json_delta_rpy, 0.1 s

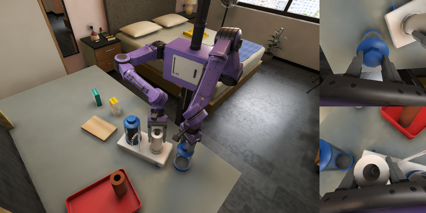R 547 88 144, 48 34 -81, 58 -82 0, 61. L 509 230 174, 1 0 -100, -44 -90 -1, 44. Base. Camera 949 353 834, -61 -39 -69, -57 82 4

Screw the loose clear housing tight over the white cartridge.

{"right": {"position": {"x": -0.6, "y": -1.3, "z": 2.0}, "grip": 0.54}, "left": {"position": {"x": 1.0, "y": 0.2, "z": 0.0}, "rotation": {"roll": -0.2, "pitch": 0.4, "yaw": 0.0}, "grip": 0.36}}
